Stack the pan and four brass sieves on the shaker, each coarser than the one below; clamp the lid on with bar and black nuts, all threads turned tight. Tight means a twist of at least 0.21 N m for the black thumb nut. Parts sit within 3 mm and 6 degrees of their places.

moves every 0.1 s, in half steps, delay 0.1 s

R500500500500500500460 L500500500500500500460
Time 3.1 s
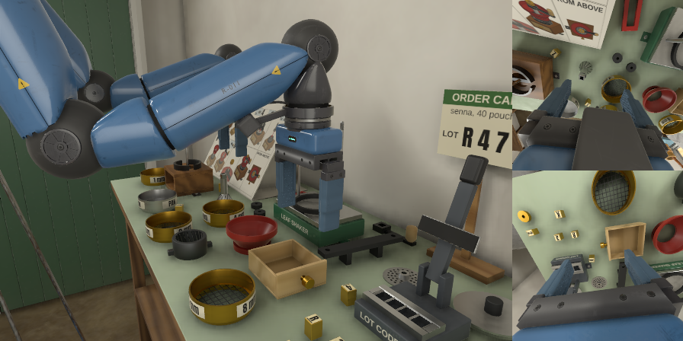C516 R518554376500600500452500588094e444521361 L484554486500600500548500412094e409512463

R493502509500492500460 L494498511500502500460
R479504524500480500460 L483496528500504500460
R463506540500466500460 L473494547500506500460
R454510552500456500460 L463492563500506500460
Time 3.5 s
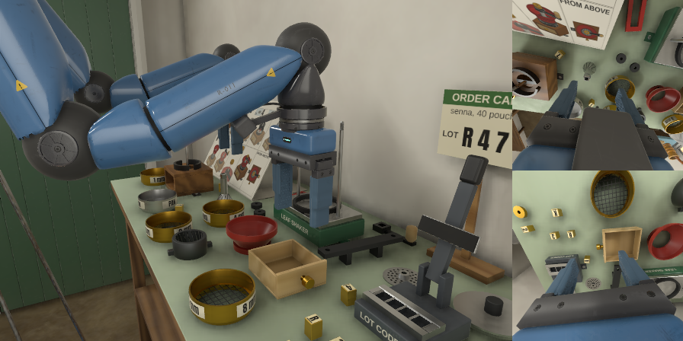C516 R514555381500600500440500580060e441522361 L481553492500600500546500411058e408513465

R444512565500446500470 L456492575500508500472
R435514573500438500500 L452492587500510500500
R431516578500434500500 L448492592500512500500
R430516580500434500500 L447490593500512500500
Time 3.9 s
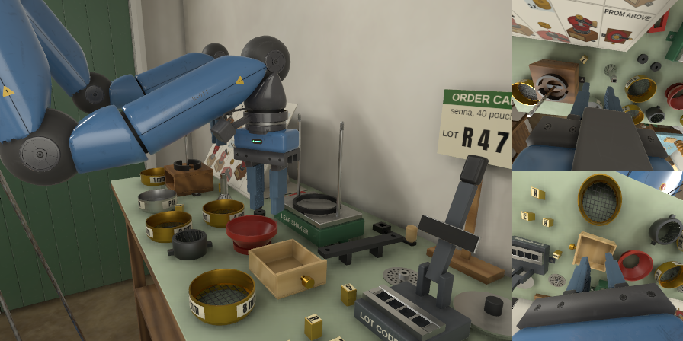C516 R500559396501600500411501545030e432524363 L471552510500600500539500408030e403513472

R430516580502434501500 L447492593500512500500
R431516581502432501500 L447492593500512500500
R432516579500432500500 L442496589500512500500
R431516578500434500500 L438498589500514500500
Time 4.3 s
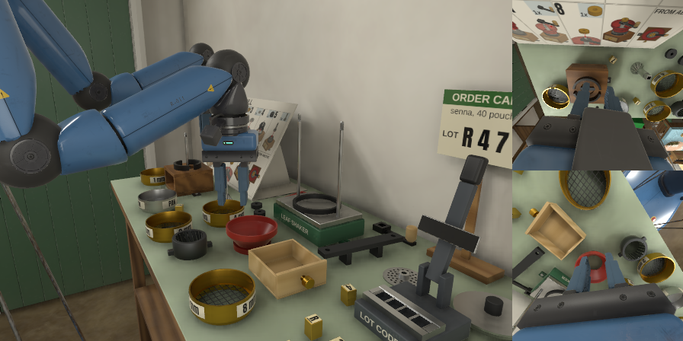C516 R485562414501600499400501495030e426525364 L459550530501600499530499405030e400512481

R430516580502434501500 L431504578500516500500
R430516580502434501500 L420512562500516500500
R430516580502432501500 L411526532502518501500
R431516581502432501500 L406538503503518500500
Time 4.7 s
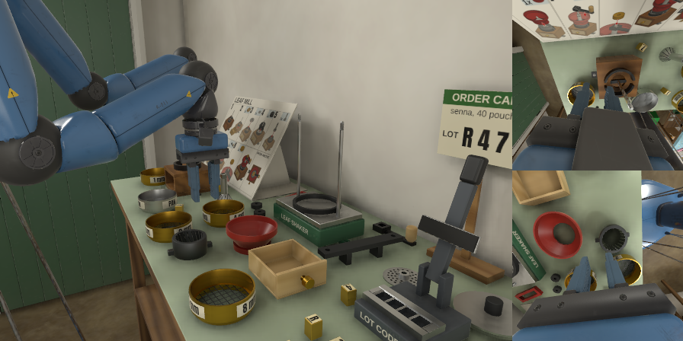C516 R472566429501600500412500453030e424525367 L444552543501600498520498402030e395513485

R431516581502434501500 L408548478502518501500
R431514581500434500500 L412552469502518501500
R432514579500434500500 L422548467502516501500
R431516581502434501500 L431544468502514501500
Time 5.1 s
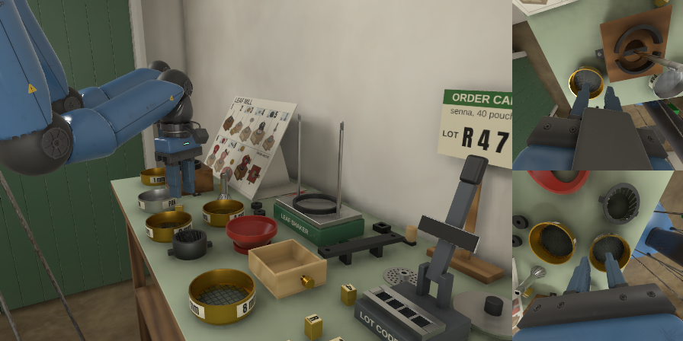C516 R456569447501600499447500415030e424524374 L425563539501600500506500400030e382520476

R432516579502434501500 L444536474500512500500
R434514578502434501500 L458528479500508500500
R439514571502440501500 L474518487
R449512562502450501500 L489508494
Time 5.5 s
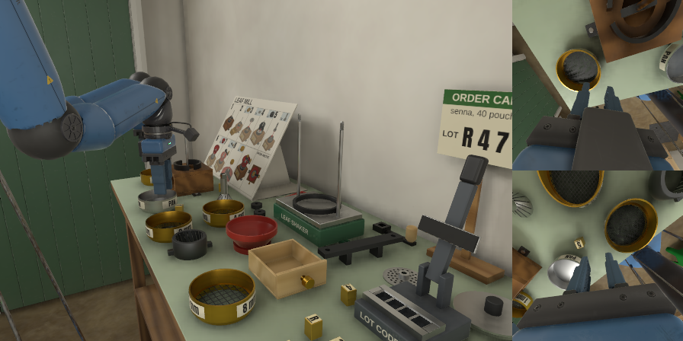C516 R440573466500600500499500400030e422520388 L413570533500600500498500400030e373524465

R460508547500460500500
R470506535500470500500 L501498498499502502500
R481504521502482501500
R493500509 L500500500500500500500
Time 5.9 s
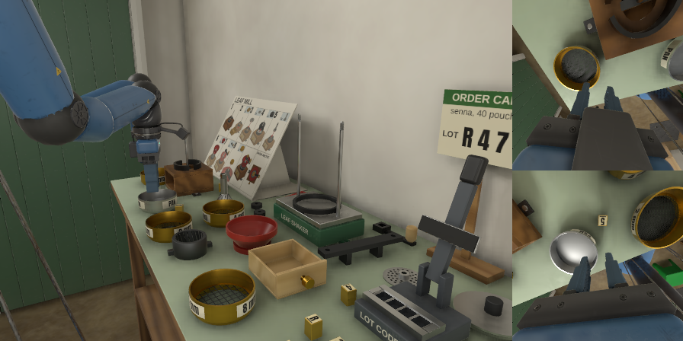C516 R433575474500600500523500403030e421517395 L413571533500600499497499400030e373524465

hold
R501498498500500500500
hold
R500500500
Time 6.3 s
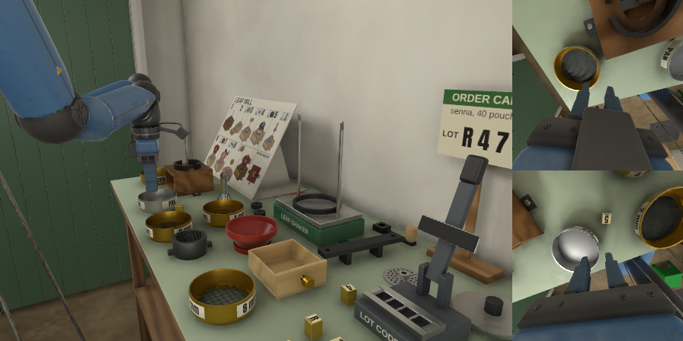C516 R433575474500600500524500403030e421517395 L413571533500600500498500400030e373524465

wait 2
R501502498
R507514498
R514530496
R512542497
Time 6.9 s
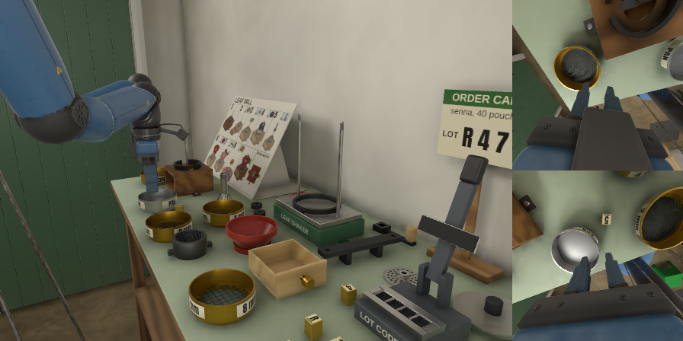C516 R434577474500600500524500403030e421517395 L413571533500600500498500400030e373524465

R506548499
R500540500
R500528500
R500514500
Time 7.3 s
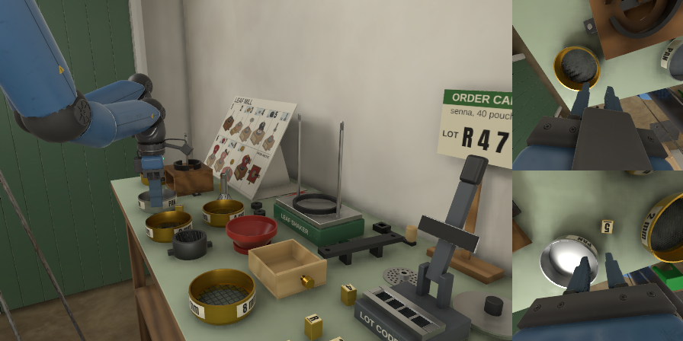C516 R435586473500600500523500403030e422516395 L413571533500600500498500400030e373524465

hold
R500500497
R500500497500500500470
hold
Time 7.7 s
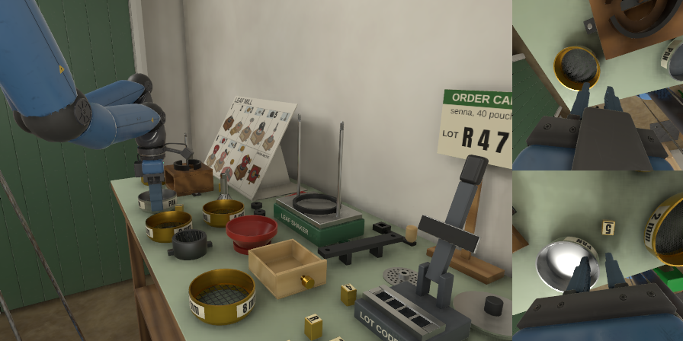C516 R435588473500600500524500403030e422516395 L413571533500600500498500400030e373524465

hold
hold
hold
hold
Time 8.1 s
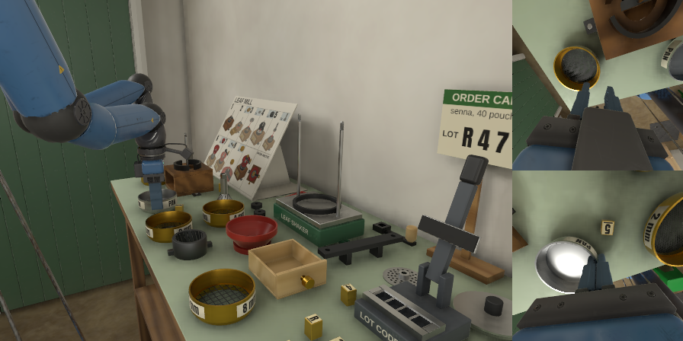C516 R435588473500600500523500403004e422516395 L413571533500600500498500400030e373524465

hold
hold
R500484500
R500466500
R502446501
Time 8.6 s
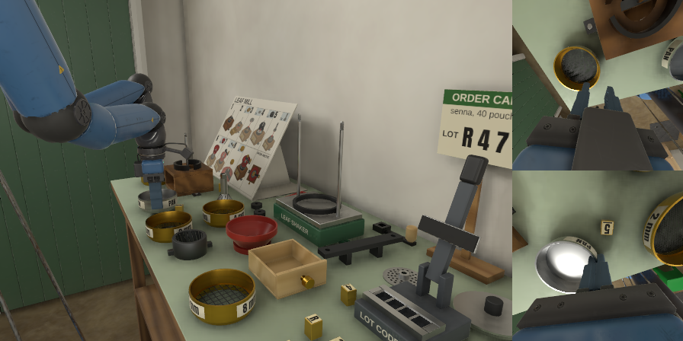C516 R435585473500600500523500403004e422516395 L413571533500600500498500400030e373524465

R509436495500504500500
R536440480500514500500
R564452464500524500500
R583466453500530500500 L501498498
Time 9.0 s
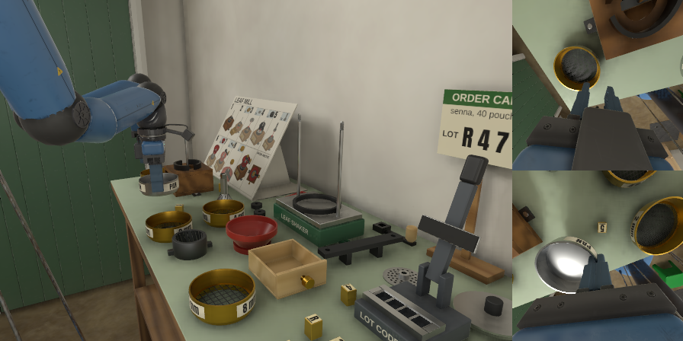C516 R440573470500600500517500401004e424518391 L413571533500600500498500400030e373524465

R588478450500532500500
R589484448498532499500
R591488449498534499500
R591488449498534499500
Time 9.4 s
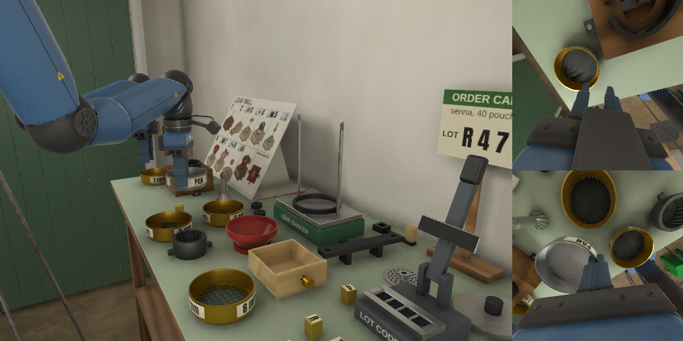C516 R460568459500600500492500400004e429519386 L413570533500600500498500400030e373524465

R591490449498532499500
R592490451500532500500
R592490451500534500500
R592490451498534499500
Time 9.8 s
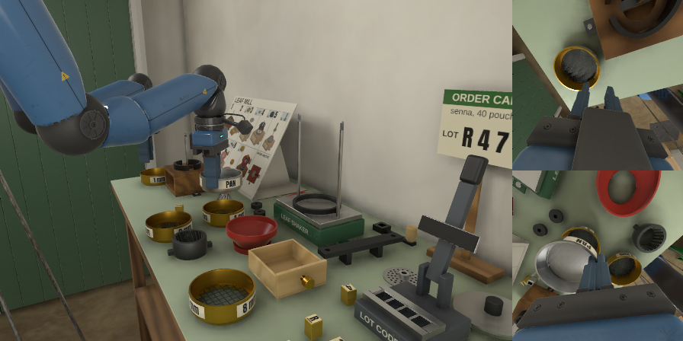C516 R477566450500600499470499405004e434519384 L413571533500600500498500400030e373524465

R594492452498532499500
R595492457498532499500
R597492464500534497500
R595494476501532498500
